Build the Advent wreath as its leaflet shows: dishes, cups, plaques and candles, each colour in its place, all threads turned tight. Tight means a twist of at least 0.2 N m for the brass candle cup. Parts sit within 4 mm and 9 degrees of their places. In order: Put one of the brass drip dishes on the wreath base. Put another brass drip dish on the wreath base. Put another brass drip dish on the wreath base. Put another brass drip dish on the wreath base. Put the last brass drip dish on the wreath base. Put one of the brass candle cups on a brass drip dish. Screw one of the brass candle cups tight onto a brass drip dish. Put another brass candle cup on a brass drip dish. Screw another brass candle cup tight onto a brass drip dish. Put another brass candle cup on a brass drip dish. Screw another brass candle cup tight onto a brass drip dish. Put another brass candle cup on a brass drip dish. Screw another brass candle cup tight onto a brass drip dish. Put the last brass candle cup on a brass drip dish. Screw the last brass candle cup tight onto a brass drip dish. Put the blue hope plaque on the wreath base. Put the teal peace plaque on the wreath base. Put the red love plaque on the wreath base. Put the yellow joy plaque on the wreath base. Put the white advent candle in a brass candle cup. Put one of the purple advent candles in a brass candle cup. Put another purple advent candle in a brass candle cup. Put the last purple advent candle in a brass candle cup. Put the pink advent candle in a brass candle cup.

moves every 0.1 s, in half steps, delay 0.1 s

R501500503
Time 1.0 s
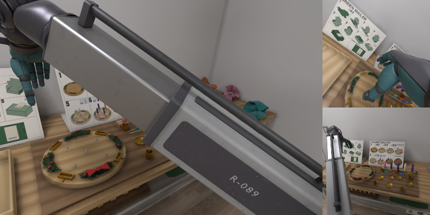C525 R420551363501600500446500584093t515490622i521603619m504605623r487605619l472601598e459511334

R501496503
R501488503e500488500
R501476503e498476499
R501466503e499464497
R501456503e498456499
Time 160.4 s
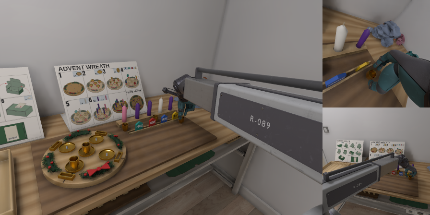C525 R538611459500600500544500590039t515520622i524574623m507574623r491531578l482532570e535555409

R500512500t501505499i500497500m500497500l500501500
Rt500494502i500502501m500502501r500501501l500501502
hold
Ri500501500
Rt500501501i500497500m500499501
R501500503t500505500i500493500m500495500
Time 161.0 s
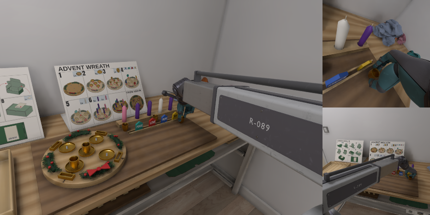C525 R538614459500600500544500590034t515523622i523573623m506572623r492532579l482533571e535557410

Rt500506500i500494500m500492500
R499500502502502501500t500506500i500493500m500495500
R500500500t500501500m501500500
Rt500505498m500499499r500499498l500500499
Rt501510496i499495499m500496498r500499496l501499497
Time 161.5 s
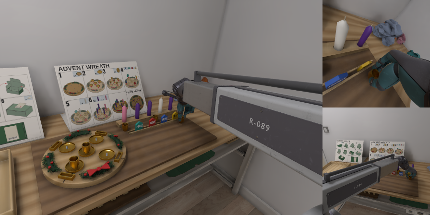C525 R538614460500600501545499589025t515527623i524566623m506567623r492532579l482533571e535557409

Rt501510497l502499496
Rt501507498i499496499m500497499r500499496l502499496
Rt501508498i500495499r500499496l502499496
Rr500499496l501499496
Rr500499496l501499496
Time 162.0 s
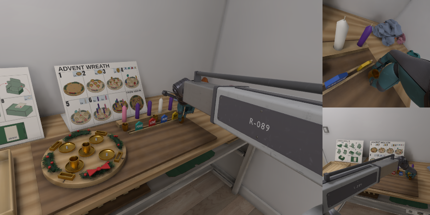C525 R538614459500600501545499589023t515528622i524566623m507567623r492530574l483531565e535557409

R499494502i499495499r500499496l501500496
R499484502r500499496
R500468500r500499496l500500498
R497450498498496499500r500499496l500500498
R485432491498488499500
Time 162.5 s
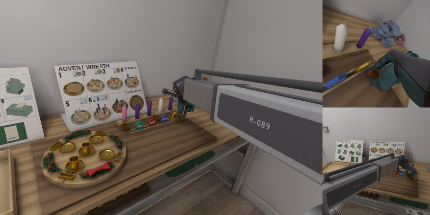C525 R538610460500600501545499589023t515528622i524565623m507567623r492529569l484530559e535554409

R467426478500474500500t502509498m500496499r500500496l500501499
R437446457500448500500t502511497i499494499
R411476442500428500500t502512496i499493498m499495498
R399494435500418500500r500500497l501500500
R398500433499416502500
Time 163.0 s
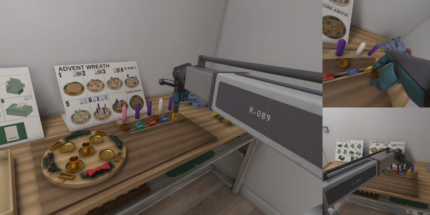C525 R525596451501600500510500599023t516529622i524565623m506567623r492529565l483531557e532542399

R396502432499416502500t501511497
R396502432499414502500
R396502432499414502500
R398502433499416502500
R396502432499414502500
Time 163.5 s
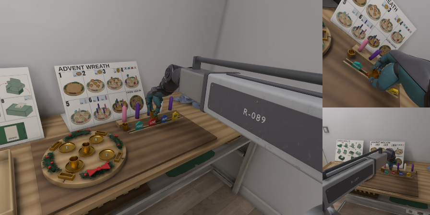C525 R497596432501600500437500577022t515528622i524565623m506567622r492528564l483531556e526541390

R398502433499416502500
R397500435497416501500
R397500435497414501500
R395502434497414501500
R395502434497414501500
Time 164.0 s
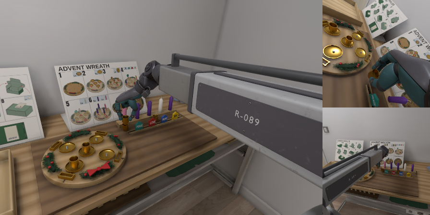C525 R470595414501600501400501509022t515528622i524565623m506567622r492528564l483531556e508541393

R395500434497414501500
R395500434497414501500
R397500435497416501500
R398502436497418501500
R411512446498428499500
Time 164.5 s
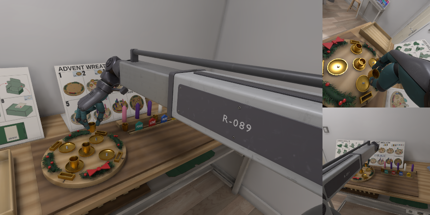C525 R441595396500600501424501435022t515528622i524565623m506567622r492528564l483531556e475541397

R428522457498442499500
R455530473498464499500
R479532488500484500500
R495520497499494502500
hold
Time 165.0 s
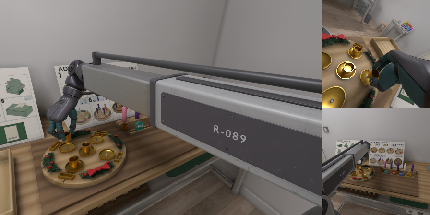C525 R425601386500600501460501408022t515528622i524565623m506567622r492528564l483531556e450547395

hold
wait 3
R503498502
hold
hold
Rt501508498i499495499m501498500
